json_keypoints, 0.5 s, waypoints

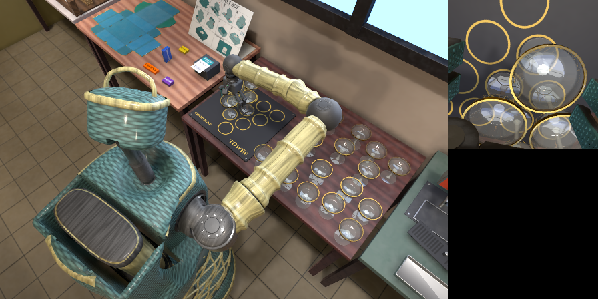R 693 143 162, 0 1 -100, 20 98 1, 112. Base. Camera -116 -419 1279, 42 33 -85, 57 -82 -3
{"arm": {"points": [693.3, 142.0, 282.4, 679.4, 78.1, 162.0, 706.2, 207.4, 162.7]}, "base": [0.0, 0.0, 0.000]}

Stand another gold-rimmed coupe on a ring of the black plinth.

{"arm": {"points": [598.0, -35.5, 283.3, 564.0, -92.2, 163.4, 629.9, 22.1, 163.2]}, "base": [0.1, 0.0, 0.001]}
